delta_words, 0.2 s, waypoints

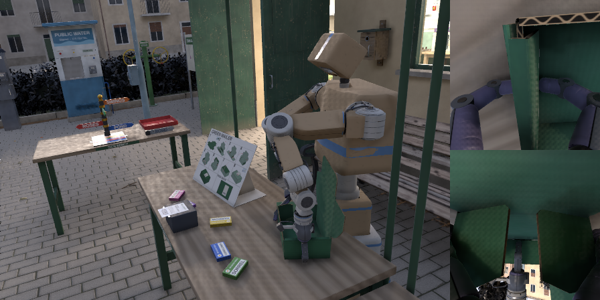R 240 740 1209, -5 68 -73, 100 0 -7, 126, tips 0 -92 134, 0 90 136. L 212 755 989, 1 100 3, 8 -3 100, 19, tips 0 23 128, 0 -12 128. Base. Camera 800, -3 33 94, 100 8 0

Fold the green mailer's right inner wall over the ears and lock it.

R right 0 tipaway 0t500504502i500493504 L up 13 away 1 open 29t500511502i500480502 B500500500
